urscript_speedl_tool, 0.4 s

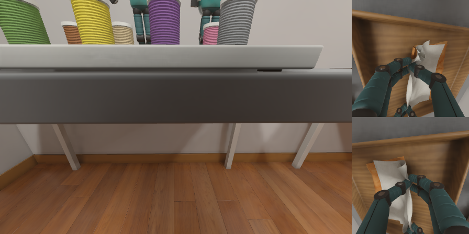R 83 -40 400, 0 96 26, 2 26 -96, 0, tips 0 -7 146, 12 4 147, -12 4 147. L -78 -44 398, 0 95 30, -2 -30 95, 0, tips 0 5 145, 12 -5 147, -12 -6 147. Base. Head 0 23. Camera 3, 0 39 92, 100 0 0

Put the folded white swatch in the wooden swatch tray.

speedl(in_tool([-0.001, 0.004, 0.000, 0.01, 0.00, 0.00]), a=5) # right
rq_move(255) # right
set_thumb([0.000, -0.005, 0.005]) # right
set_index([0.000, 0.004, 0.004]) # right
set_middle([0.000, 0.004, 0.004]) # right
speedl(in_tool([0.000, -0.007, 0.000, 0.00, 0.00, 0.00]), a=5) # left
rq_move(255) # left
set_thumb([0.000, 0.005, 0.002]) # left
set_index([0.000, -0.004, 0.002]) # left
set_middle([0.000, -0.004, 0.002]) # left
set_base([0.000, 0.000, 0.000])
set_head([0.00, 0.00])
